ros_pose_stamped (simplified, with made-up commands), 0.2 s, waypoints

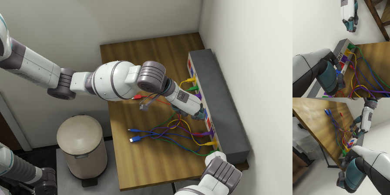R 753 -225 93, 44 -18 -88, 1 98 -19, 5, tips 24 40 133, 26 77 135, 9 54 93. L 702 47 83, 25 16 -96, -82 55 -12, 2, tips 24 -42 133, 27 -74 136, 9 -54 93. Base. Camera 418 -640 1205, 10 58 -81, 98 -18 -1
right_pose: {position: {x: 0.7526, y: -0.2250, z: 0.0930}, orientation: {x: -0.018, y: 0.970, z: -0.095, w: 0.224}}
right_gripper: {position: 0.0048}
right_thumb: {thumb_x: 0.0241, thumb_y: 0.0402, thumb_z: 0.1334}
right_index: {index_x: 0.0263, index_y: 0.0769, index_z: 0.1353}
right_middle: {middle_x: 0.0087, middle_y: 0.0539, middle_z: 0.0928}
left_pose: {position: {x: 0.7024, y: 0.0473, z: 0.0830}, orientation: {x: -0.473, y: 0.868, z: 0.013, w: 0.149}}
left_gripper: {position: 0.0016}
left_thumb: {thumb_x: 0.0239, thumb_y: -0.0420, thumb_z: 0.1331}
left_index: {index_x: 0.0269, index_y: -0.0741, index_z: 0.1355}
left_middle: {middle_x: 0.0086, middle_y: -0.0540, middle_z: 0.0925}
base: {forward: 0.0000, left: 0.0000, turn_left: 0.000}

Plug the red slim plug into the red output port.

right_pose: {position: {x: 0.7528, y: -0.2249, z: 0.0928}, orientation: {x: -0.018, y: 0.970, z: -0.095, w: 0.224}}
right_thumb: {thumb_x: 0.0240, thumb_y: 0.0399, thumb_z: 0.1333}
right_index: {index_x: 0.0262, index_y: 0.0769, index_z: 0.1353}
right_middle: {middle_x: 0.0087, middle_y: 0.0540, middle_z: 0.0930}
left_pose: {position: {x: 0.6876, y: 0.0542, z: 0.0747}, orientation: {x: -0.602, y: 0.789, z: 0.029, w: 0.119}}
left_gripper: {position: 0.0017}
left_thumb: {thumb_x: 0.0241, thumb_y: -0.0426, thumb_z: 0.1337}
left_index: {index_x: 0.0269, index_y: -0.0742, index_z: 0.1355}
left_middle: {middle_x: 0.0085, middle_y: -0.0545, middle_z: 0.0932}
base: {forward: -0.0001, left: 0.0001, turn_left: 0.000}
